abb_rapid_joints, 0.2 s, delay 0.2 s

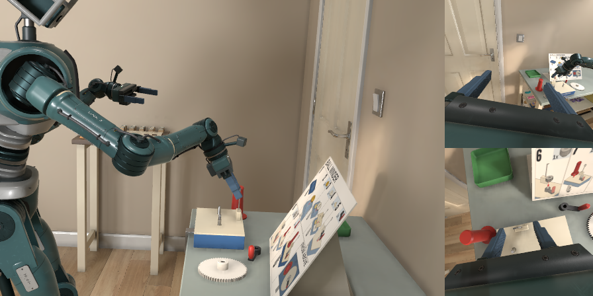R joints 55 32 -59 85 -147 81 61, 609 -215 929, 49 -14 -86, -28 -96 -1, 58. L joints -16 36 35 132 -88 49 -43, 421 307 1146, 83 -55 -7, -55 -81 -17, 110. Torso joints 459. Base. Camera 119 -1556 1363, 30 93 -21, 95 -30 5
T_ROB_R: MoveAbsJ [54.6,32.0,-59.3,85.1,-146.6,80.7,60.6], vmax, fine, tool0;
T_ROB_R: g_MoveTo 58.5;
T_ROB_L: MoveAbsJ [-16.2,35.5,35.0,131.8,-88.1,49.4,-42.9], vmax, fine, tool0;
T_ROB_L: g_MoveTo 110.0;
Set_torso [459.4];
Set_base [0.0,0.0,0.0];

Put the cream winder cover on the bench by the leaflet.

T_ROB_R: MoveAbsJ [54.0,31.7,-59.6,84.3,-147.2,79.5,60.8], vmax, fine, tool0;
